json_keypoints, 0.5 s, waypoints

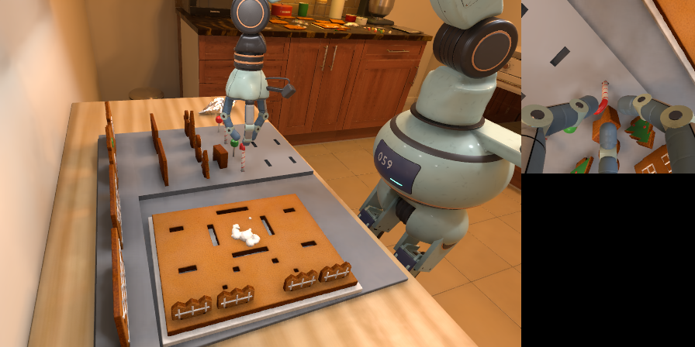R 464 -96 112, 1 10 -100, 95 31 4, 23, tips 0 -20 147, 17 10 146, -17 10 146. Base. Camera 706 514 447, -36 -75 -55, -92 37 10
{"arm": {"points": [462.8, -108.1, 231.5, 443.2, -103.1, 111.3, 483.9, -89.9, 112.8], "thumb": [0.0, -19.5, 146.6], "index": [16.6, 9.6, 146.4], "middle": [-17.0, 9.9, 146.4]}, "base": [0.0, 0.0, 0.000]}

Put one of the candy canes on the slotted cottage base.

{"arm": {"points": [465.4, -107.9, 180.7, 443.3, -102.9, 60.9, 484.6, -91.5, 61.4], "thumb": [0.0, -19.2, 146.7], "index": [16.9, 9.7, 146.5], "middle": [-17.1, 9.9, 146.3]}, "base": [-0.1, 0.0, 0.000]}
